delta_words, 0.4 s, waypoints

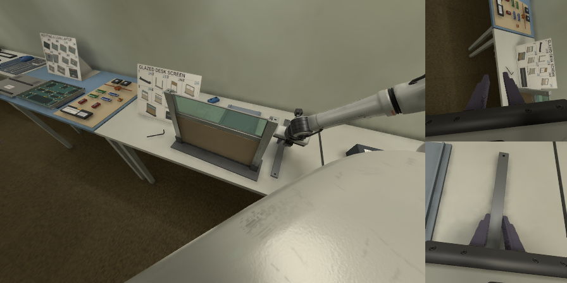R 363 565 468, 22 87 45, 89 0 -45, 30. L -447 224 162, -7 75 66, 27 -62 74, 34. Base. Head -28 50. Camera 583, 0 77 64, 100 0 0

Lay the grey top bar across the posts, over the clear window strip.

R up 6 close 30 L right 0 B500500500
